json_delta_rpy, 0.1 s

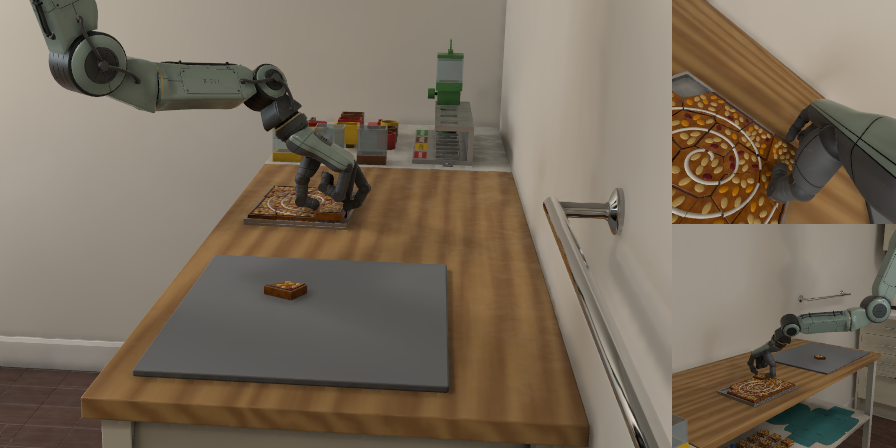R 610 216 23, 0 0 -100, 96 -27 0, 26, tips 22 25 129, 22 87 130, 8 54 76, -13 51 67. Base. Camera 331 -1643 513, 15 95 -26, 99 -15 1

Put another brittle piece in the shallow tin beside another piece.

{"arm": {"position": {"x": 0.5, "y": -0.1, "z": -1.4}, "grip": 0.09}}
